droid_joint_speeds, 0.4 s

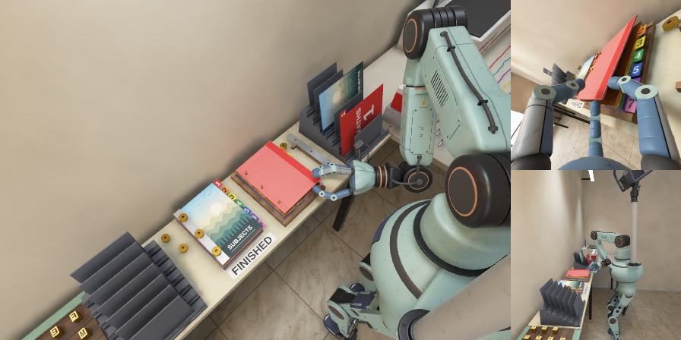R joints 44 75 138 95 90 -46, 310 19 74, 74 67 -11, 3 -20 -98, 40, tips 0 -27 147, 26 14 148, -24 12 147. Torso joints 316. Base. Camera 59 434 803, 45 -35 -82, -68 -73 -6

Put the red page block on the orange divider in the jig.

[0.03, -0.06, -0.01, -0.12, -0.12, 0.06, 0.82, 0.000, 0.000, 0.000, -0.006, -0.001, -0.003, 0.002, 0.001, 0.000, 0.000, 0.000, 0.000, 0.000]
